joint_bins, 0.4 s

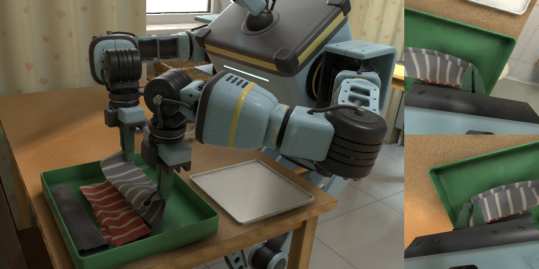R joints 123 17 -83 91 90 -92 -99, 525 -15 83, 1 9 -100, 11 99 9, 10. L joints 123 37 -82 98 92 -93 -126, 542 164 84, -1 -8 -100, 11 99 -8, 3. Torso joints 283. Base. Camera 921 740 506, -58 -71 -40, -79 61 5

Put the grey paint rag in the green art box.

122 131 125 142 123 132 139 11 121 135 126 143 123 133 136 9 128 128 128 128
